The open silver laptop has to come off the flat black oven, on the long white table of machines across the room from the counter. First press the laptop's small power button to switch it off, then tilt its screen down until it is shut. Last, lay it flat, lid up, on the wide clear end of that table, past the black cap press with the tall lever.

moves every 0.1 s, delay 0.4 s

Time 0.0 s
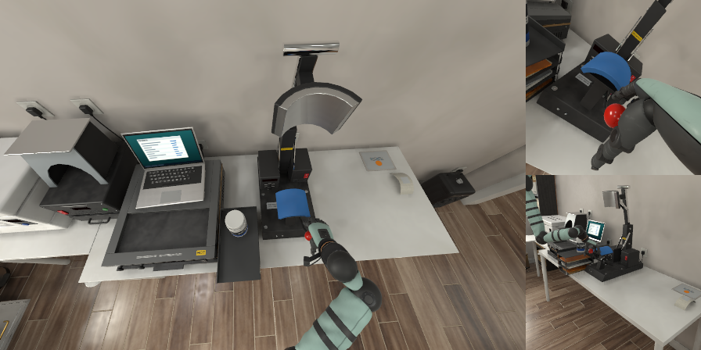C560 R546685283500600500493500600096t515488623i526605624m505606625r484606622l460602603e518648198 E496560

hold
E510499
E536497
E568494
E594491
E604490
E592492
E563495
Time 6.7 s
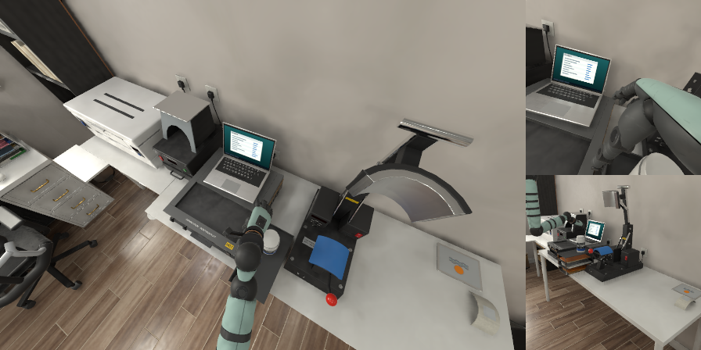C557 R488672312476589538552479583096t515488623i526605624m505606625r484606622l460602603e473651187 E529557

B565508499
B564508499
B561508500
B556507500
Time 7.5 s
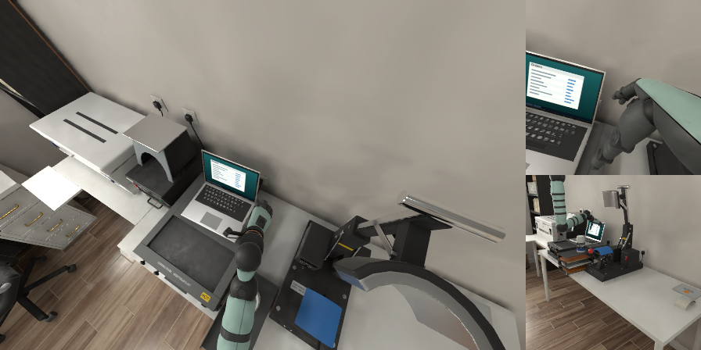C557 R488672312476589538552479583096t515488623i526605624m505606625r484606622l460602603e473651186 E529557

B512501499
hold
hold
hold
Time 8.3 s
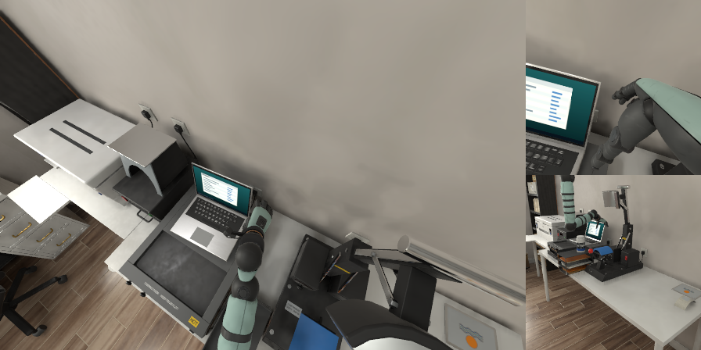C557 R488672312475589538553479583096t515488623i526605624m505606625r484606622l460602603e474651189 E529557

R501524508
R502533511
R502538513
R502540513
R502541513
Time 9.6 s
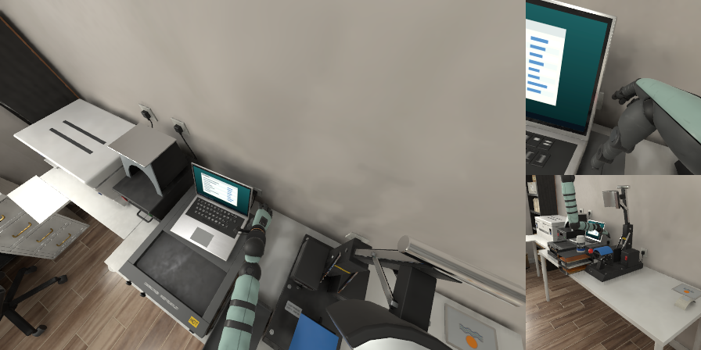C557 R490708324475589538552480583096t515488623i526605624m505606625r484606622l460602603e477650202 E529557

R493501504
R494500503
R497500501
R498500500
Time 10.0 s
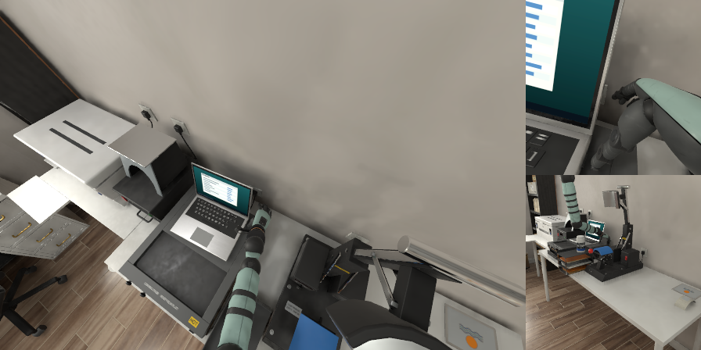C557 R489717327475589538552479583096t515488623i526605624m505606625r484606622l460602603e477649208 E529557

R499500500
R502499499t502500500
R505496497
R507488493t502499500
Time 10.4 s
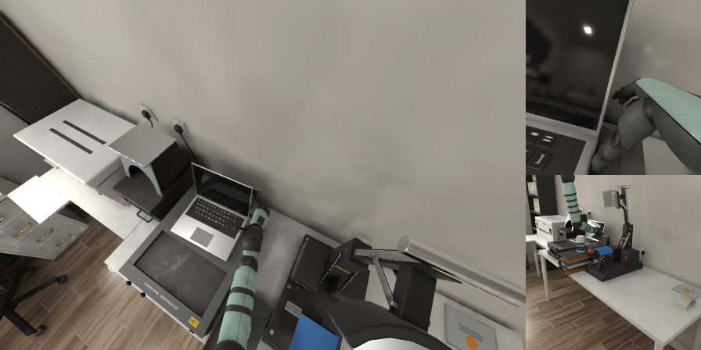C557 R486718329475589538552479583096t514488623i526605624m505606625r484606622l460602603e477649209 E529557

R508480489
R505471484
R502463480t499500500
R497457478
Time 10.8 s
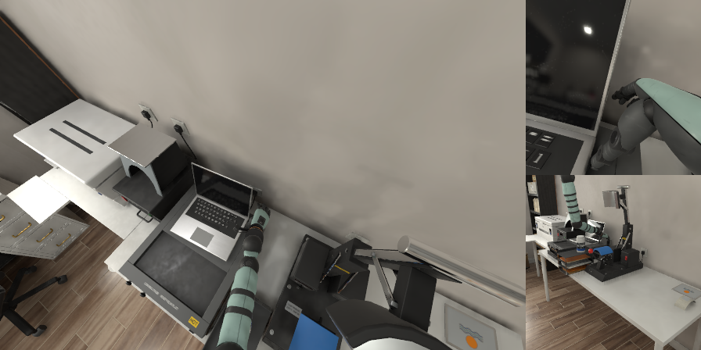C557 R488716327475589538552479583096t515488623i526605624m505606625r484606622l460602603e477649208 E529557

R494455479500499499500
R492457483502499497500
R491459489504498495500
R490464497506497492500
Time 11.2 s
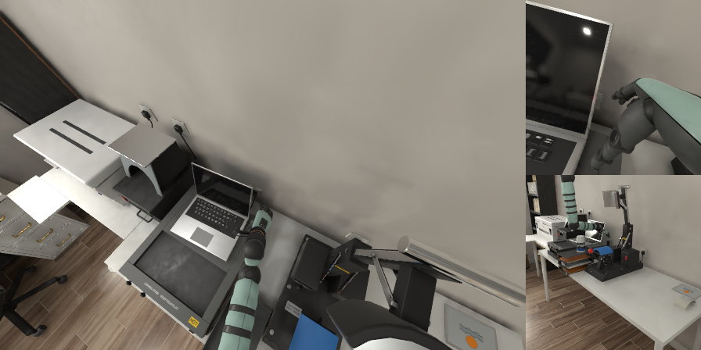C557 R490702320475589538553479582096t515487623i526605624m505606625r484606622l460602603e476651198 E529557

R489467505509496489500
R488469509510496488500
R488471510511496487500
R487472512511495486500
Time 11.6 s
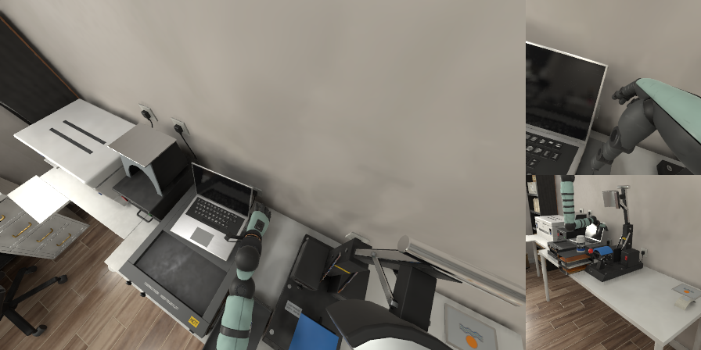C557 R486683314480589541549473583096t515487623i526605624m505606625r484606622l460602603e474651187 E529557

R485474513510495487500
R481477517509495489500
R475483521507495490500
R469489527505494492500
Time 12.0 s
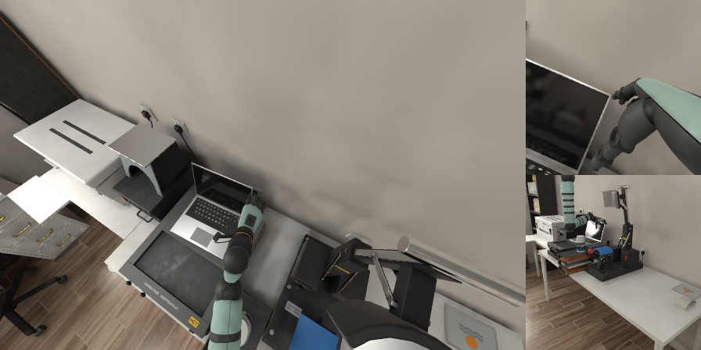C557 R482670318493584554537452579096t515487623i526605624m505606625r484606622l460602603e474651186 E529557

R464493530503493494500
R465495529502493496500
R468496525501494497500
R478498518501496498500
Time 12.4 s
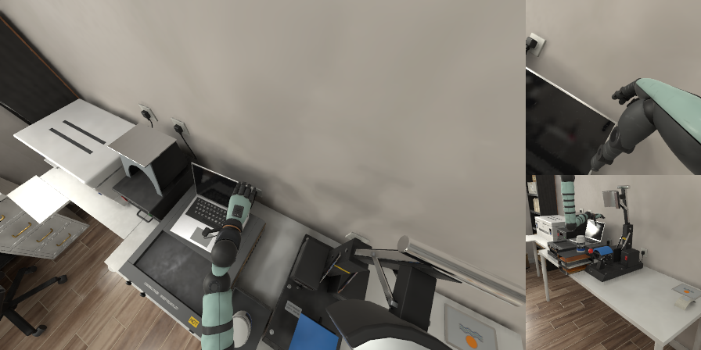C557 R472661326502577563521438575096t515487623i526605624m505606625r484606622l460602603e474651191 E529557

R486499511500497499500
R494500505
hold
hold
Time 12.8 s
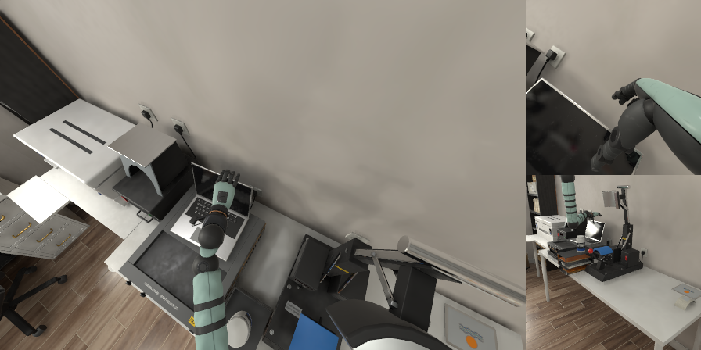C557 R458658338501575566510435575096t515487623i526605624m505606625r484606622l460602603e471650203 E529557

hold
Rt501501500
Rt518509502i501507497m500503500r500501500
Rt548539497i502520490m500516497r499508497l500502499
Rt558568480i503529482m500529491r498521491l499507496
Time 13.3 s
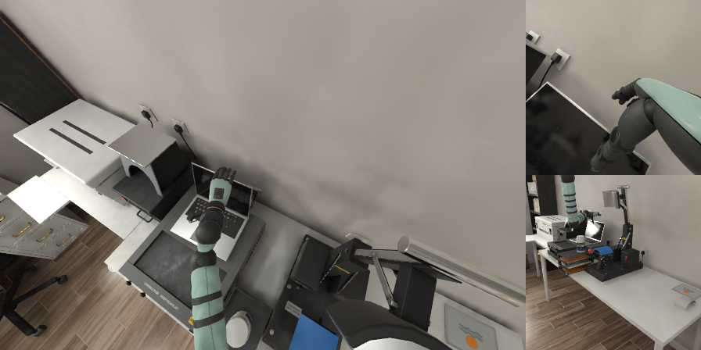C557 R455658341500576566509435575096t515487623i526605624m505606625r484606622l460602603e470649206 E529557

Rt536587460i504530476m500537482r497526486l497514489
Rt494580455m500529481r497526482l497515487
Rt477550470l497514487
Rt485517491i500502498m500506494r499506495l499506494
Rt494504499i499492507m500498501l499503496
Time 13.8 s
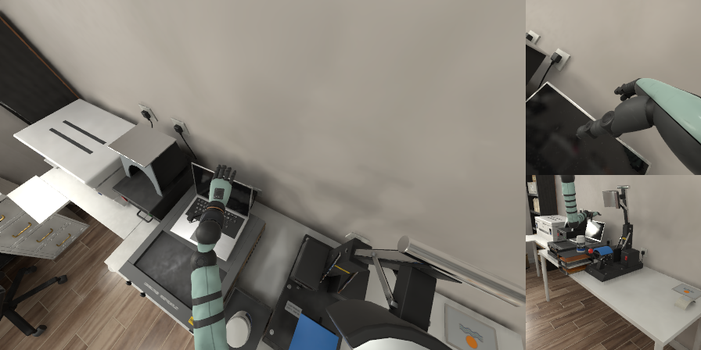C557 R455658341500576566509435575086t564523620i528624615m505623622r483616618l460604602e470649206 E529557

Rt501499502i497470515m500480513r501489508l500500499
Rt502497502i495450510m500454516r503467513l503485508
Rt504495503i496454500m500446505r505449507l508465508
Rt503496503i497470492m500457494r504453496l509456500
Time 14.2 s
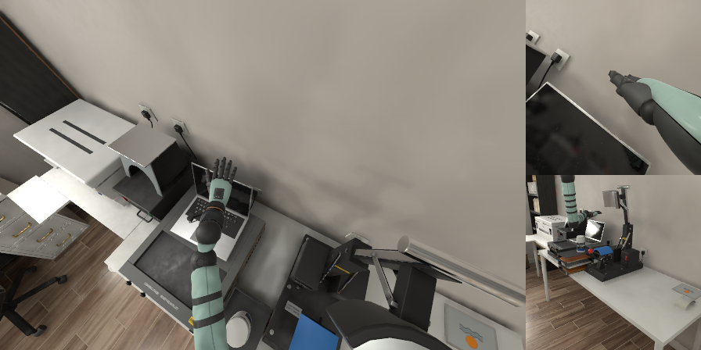C557 R455658341500576566509435575032t560601575i530643598m505652603r480642601l456619589e470649206 E529557

Rm500478493r502474493
Rm500491496
Rm500497499r500497497l501496497
R500500501r500498498l501497497
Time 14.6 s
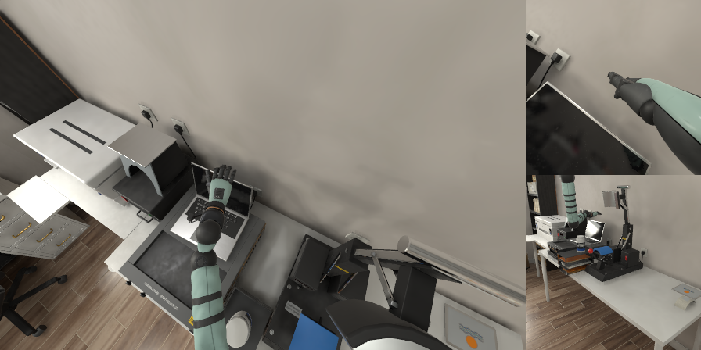C557 R455658341500576565509435575000t562598578i525593611m505606619r484606615l461600600e470649206 E529557

R501503505
R503507510
R506514518
R508520525
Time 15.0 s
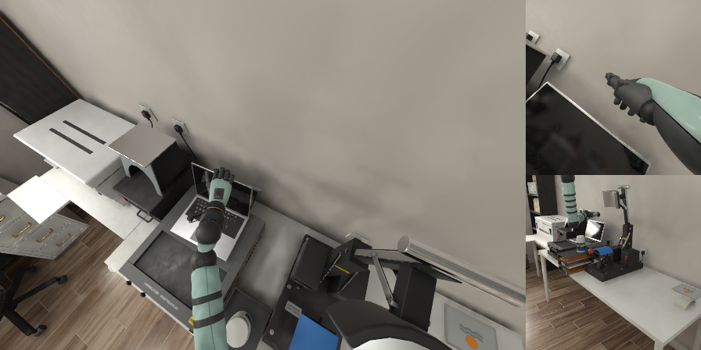C557 R455658341500576566509435575000t564596580i524580605m505584611r486579606l467570592e470649206 E529557

R506526526
R503529522
R497529510
R492526497
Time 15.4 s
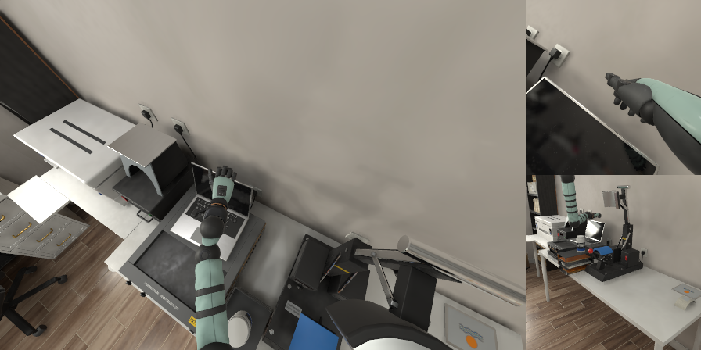C557 R457663347500576565509435575000t564596580i524580605m505584611r486579606l467568591e470648210 E529557

R487519484
R484511475
R482502465
R481497460499500499500i500498499
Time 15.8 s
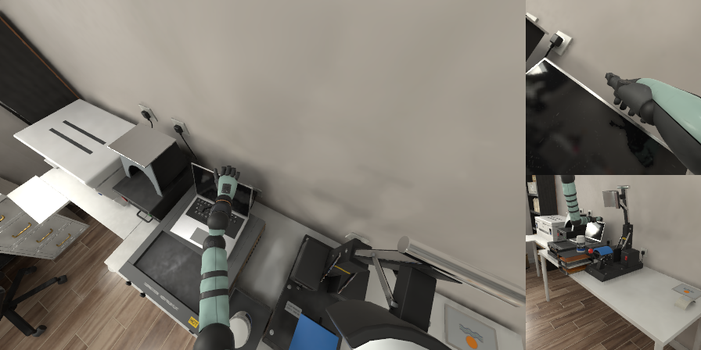C557 R457675354500576566509435575000t564596580i524580605m505584611r486579606l467568591e469646218 E529557

R480497458498500499500i500497499
R479499457497500500500
R479503457497501500500
R480507458498501500500
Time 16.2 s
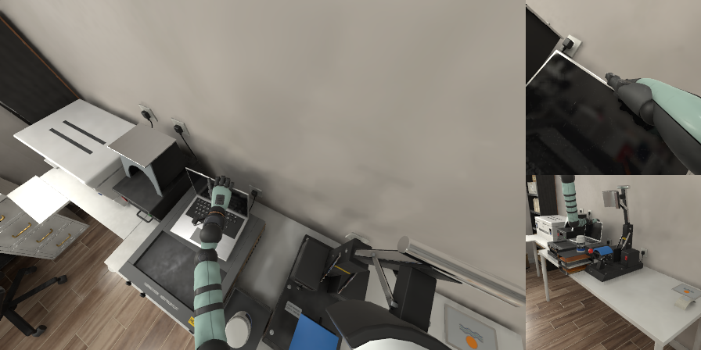C557 R451678342500576565509435575000t564596580i524582605m505584611r486579606l467568591e468648210 E529557

R481513459497500500500i500498499
R482517460496500500500
R482521463496500500500i500498499
R483526465496500500500
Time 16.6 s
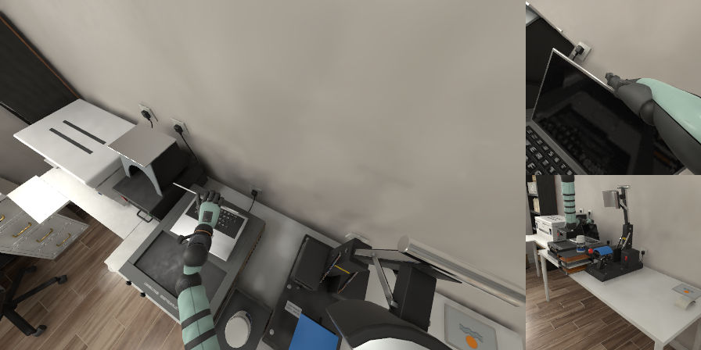C557 R442679323501578562509438578000t564596580i524581605m505584611r486579606l467568591e470651196 E529557

R485530468496500500500i500498500
R486533470496500500500
R487535474496500500500
R489537478495500500500
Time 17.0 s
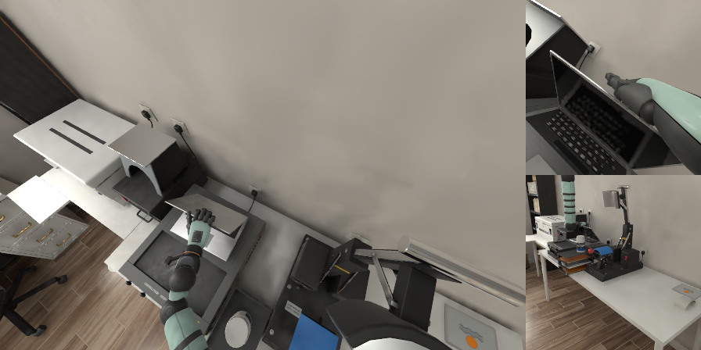C557 R434687306501581558510442581000t564596580i524580604m505584611r486579606l467568591e474651189 E529557

R492534483495501501500
R494531487496500501500i500501500
R495528491497500500500
R497525493497500500500
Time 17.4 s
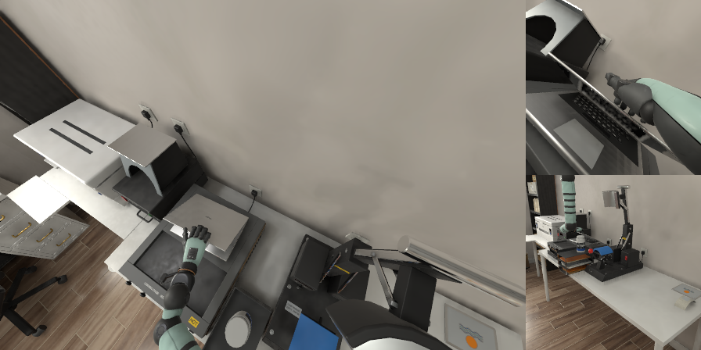C557 R428702294501585553510447584000t564596580i524579605m505584611r486579606l467568591e476651187 E529557

R497521496497500500500
R499518497497500500500
R499512498
R500507499499500500500
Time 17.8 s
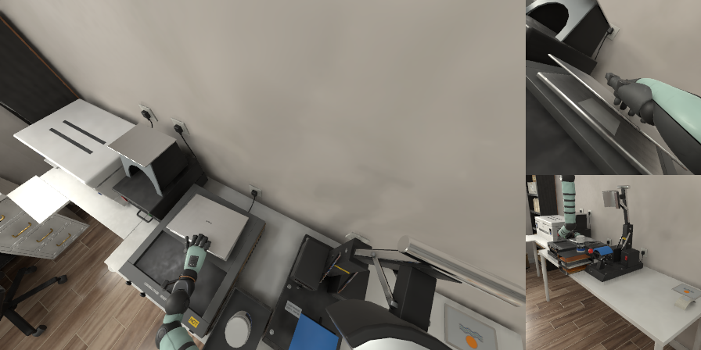C557 R426715288501587549511451587000t564596580i524580605m505584611r486579606l467568591e473651189 E529557

R499500500
R500493501
R502485503499499500500
R503481507499498499500
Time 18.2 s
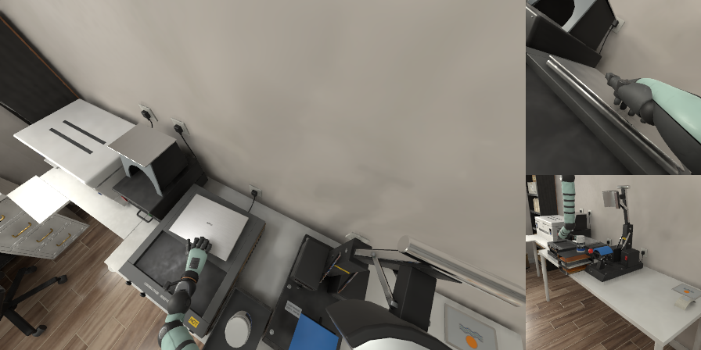C557 R425722287501589546511454588000t564596580i524580605m505584611r486579606l467568591e470651191 E529557

R507481515498496498500
R511483524497493498500
R515487534496490497500
R517492539495489496500
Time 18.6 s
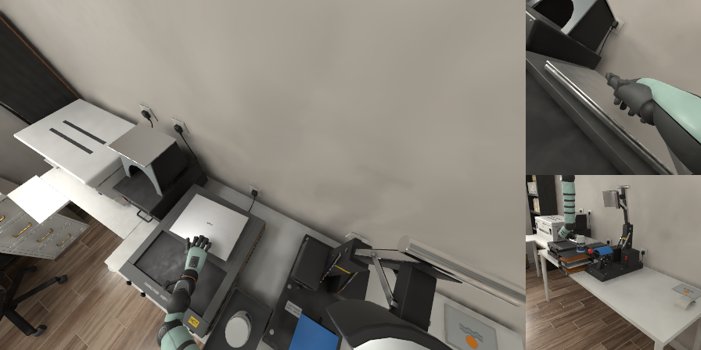C557 R426718288500589545510455589000t564596580i524580605m505584611r486579606l467568591e471651190 E529557

R518494543496489497500
R519498544496490497500
R520502544497492498500
R519504544498495499500
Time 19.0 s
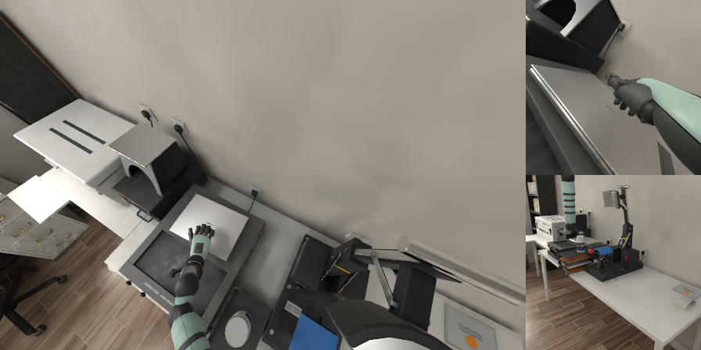C557 R431712299499592540498460592000t564596580i524580605m505584611r486579606l467568591e474651188 E529557

R520508541499497499500
R518509541
R517509537
R514508532
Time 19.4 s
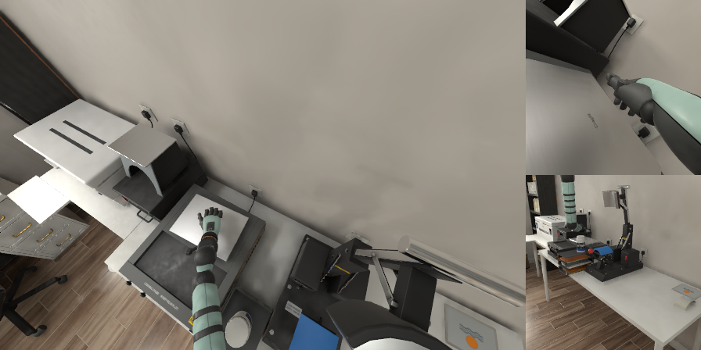C557 R439712318498594535484465592000t564596580i524580605m505584611r486579606l467568591e471651198 E529557

R510506523
R506504514
R504502506
hold
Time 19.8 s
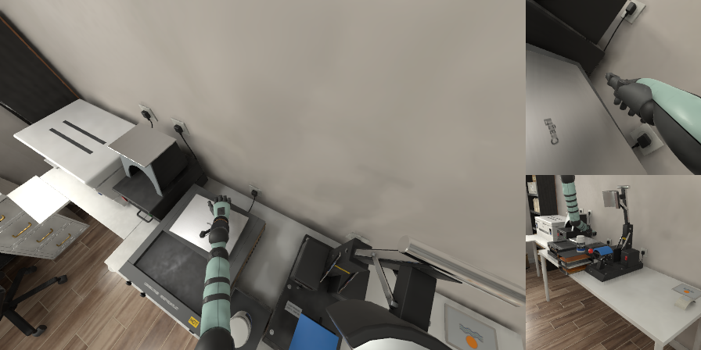C557 R447716335498594534482466592000t564596580i524580605m505584611r486579606l467568591e469647215 E529557

R500500500
hold
hold
hold
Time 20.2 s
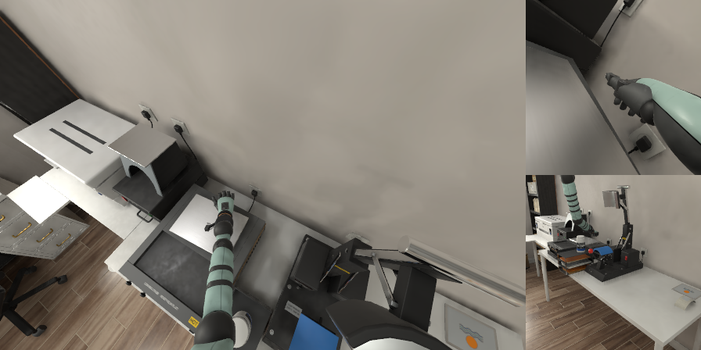C557 R449717341498594534482466592000t564596580i524580605m505584611r486579606l467568591e469644224 E529557

R500504501
R500509501
R500515501
R500520500
R499519497
R497513494
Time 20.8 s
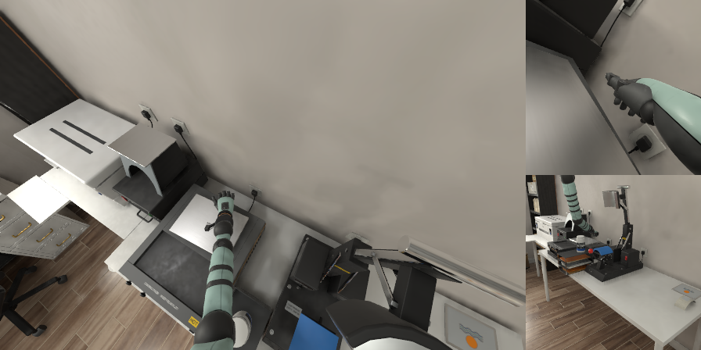C557 R449718341498594534482466592000t564596580i524580605m505584611r486579606l467568591e469644225 E529557

R493507488
R490502485
R487501482499500500500
R482501480498500500500
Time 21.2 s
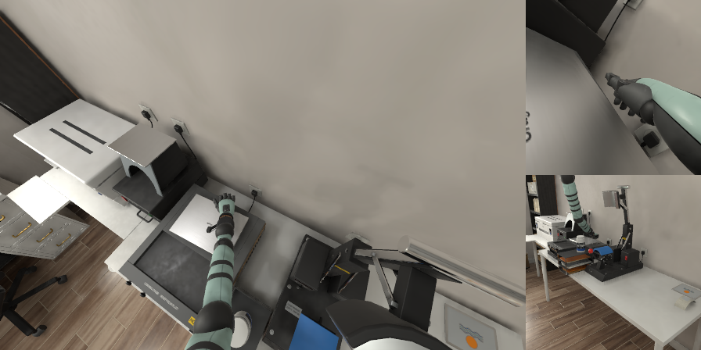C557 R449725341498594534482466592000t564596580i524580605m505584611r486579606l467568591e468641230 E529557

R478502476498499500500
R478502475i499493498
R479502476499498499500i499491498
R479502475498498499500i499490497
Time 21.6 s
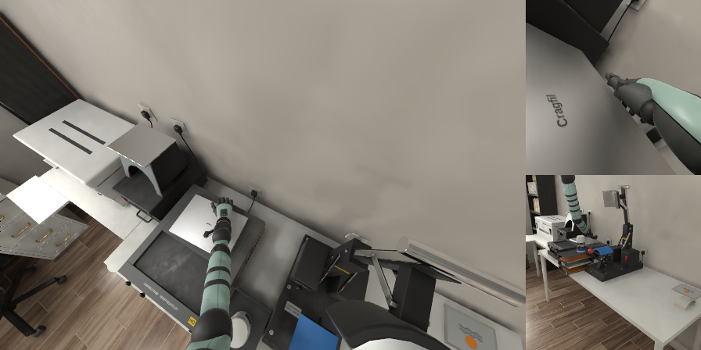C557 R446727336498594534483466592000t564596580i524585606m505584611r486579606l467568591e467644225 E529557

R481502476i499489497
R482503476i499488496
R486503480499498500500i499487496
R490503485i499486496
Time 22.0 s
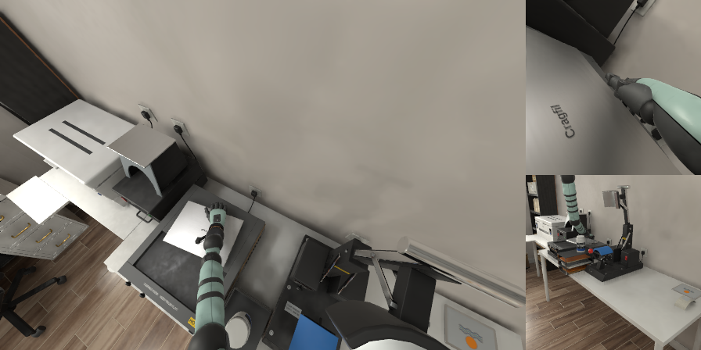C557 R438726328499595532483468593000t564596580i525586606m505584611r486579606l467568591e465646217 E529557

R495502492499499499500
R499499499i499490497
R501489504
R502478505i500497499
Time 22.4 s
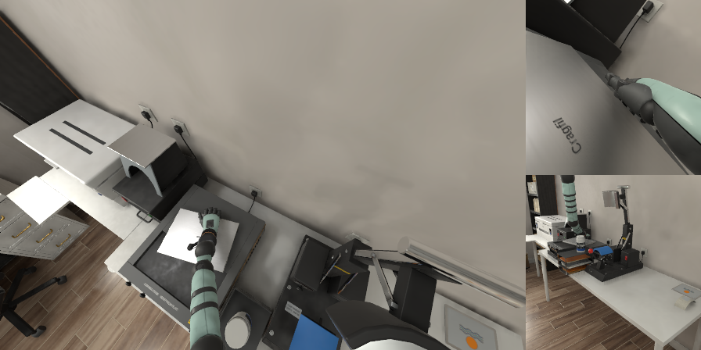C557 R432726321498595530483470594000t564596580i525585605m505584611r486579606l467568591e465648211 E529557

R502467503i500502501
R501461502i501507503
R500467501i501508503
R500478500
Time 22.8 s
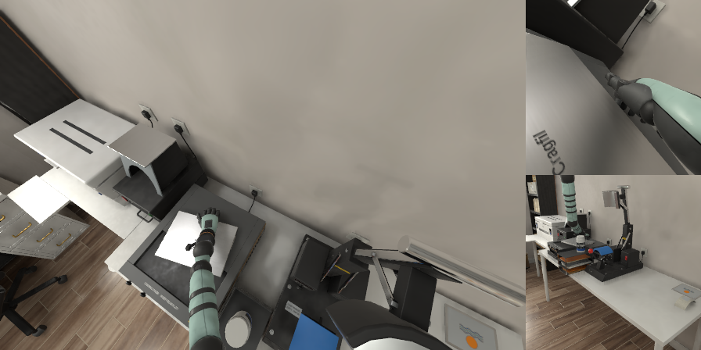C557 R431724321499596529482471594000t564596580i523572602m505584611r486579606l467568591e465648211 E529557

R500489500
hold
R500500500
hold
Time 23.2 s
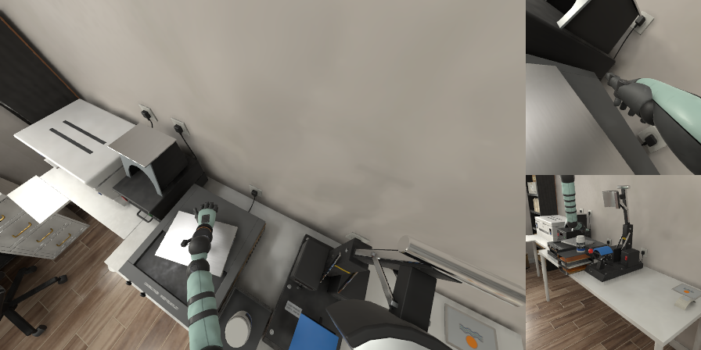C557 R432710322499596529482471594000t564596580i524578605m505584611r486579606l467568591e467649206 E529557

B499500500
B494498500
B484495500
B473492500
B463489500
B455486500
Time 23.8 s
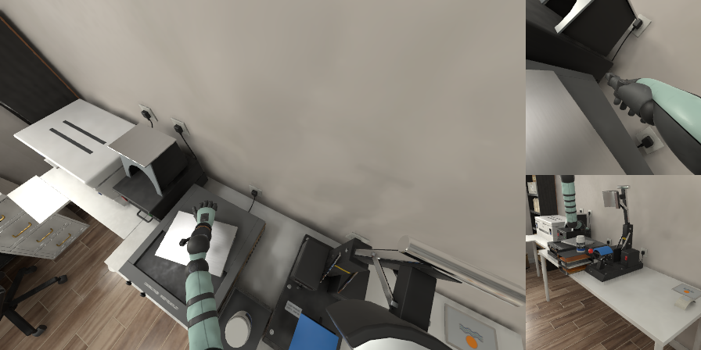C557 R432707322499596529482471594000t564596580i524580605m505584611r486579606l467568591e467649206 E529557

B448484500
B442483500
B439482500
B438481500
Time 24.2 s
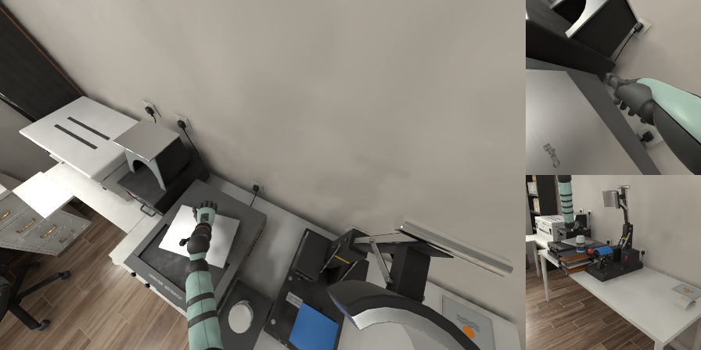C557 R432707322499596529482471594000t564596580i524580605m505584611r486579606l467568591e467649206 E529557

B438481500
B441483500
B446484500
B453486500
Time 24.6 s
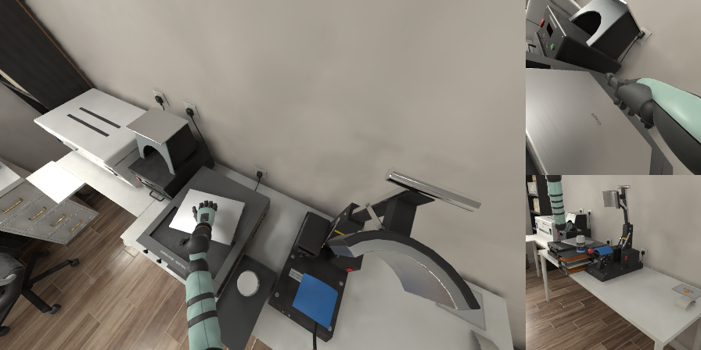C557 R432707322499596529482471594000t564596580i524580605m505584611r486579606l467568591e467649206 E529557

B461488500
B470491500
B480494500
B491497500
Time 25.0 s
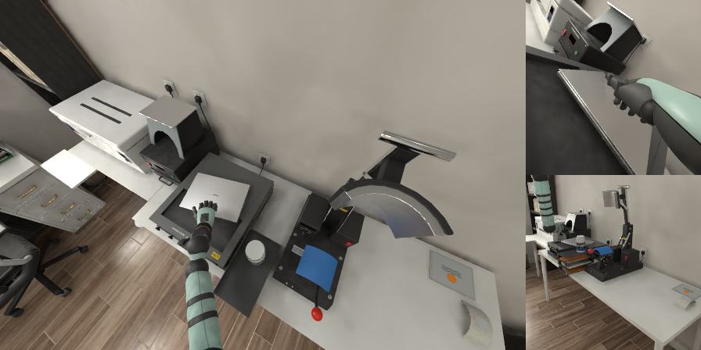C557 R432707322499596529482471594000t564596580i524580605m505584611r486579606l467568591e467649206 E529557

hold
hold
hold
hold
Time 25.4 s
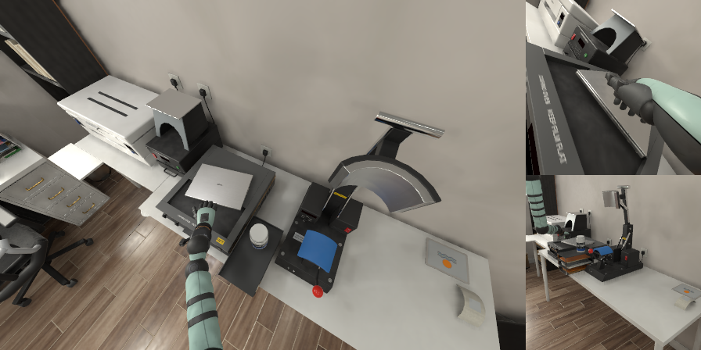C557 R432707322499596529482471594000t564596580i524580605m505584611r486579606l467568591e467649206 E529557

hold
Rt505494503i500502504m500501500
Rt512470519i500509514m500505504r500502503l500501502
Rt501439537i501519519m500509509r499510510l499507510
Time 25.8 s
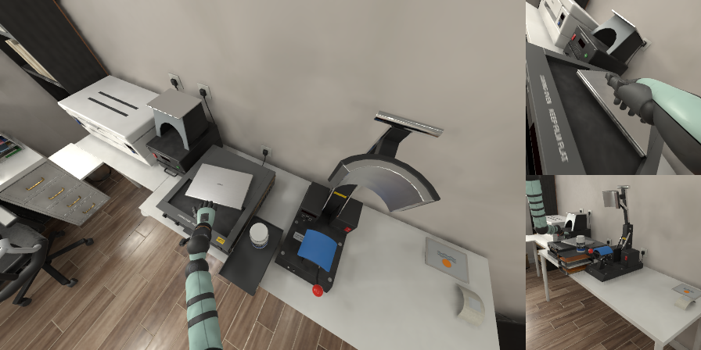C557 R432707322499596529482471594000t564596580i524580605m505584611r486579606l467568591e467649206 E529557

Rt467416540i502524511m500515511r499516513l496522514
Rt445424524i501510504m500514508r498520511l493532507
Rt454453507i500501501r499517505l495523501
Rt477476497i500500501m500506502r499510502
Rt489491497i500502500
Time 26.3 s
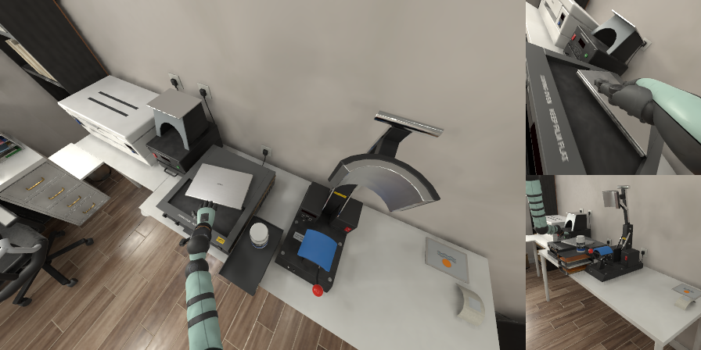C557 R432707322499596529482471594009t575567600i525592621m505589616r486583611l467571595e467649206 E529557

hold
hold
hold
hold
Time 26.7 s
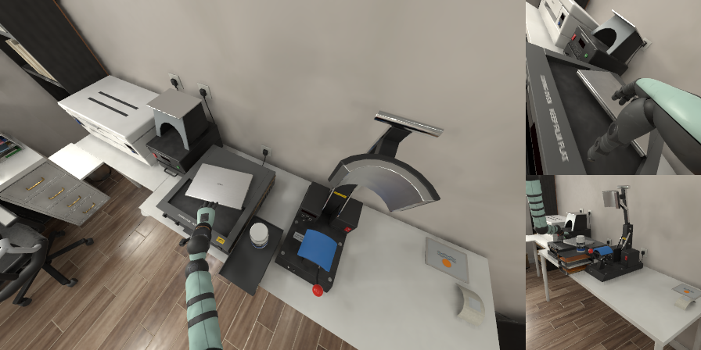C557 R432707322499596529482471594096t521492624i526604625m505604624r484606621l460602603e467649206 E529557

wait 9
R500499501500502501500t500503501i500497501m500497500r500497500l501498502
R500497503499504503500t499508502i500498501m500498500r500498500l500499501
R500495506498507507500i500496501m500495500r500496500l501497502
R501493508498511510500t500507501i499494500m500493500r501494500l501497502
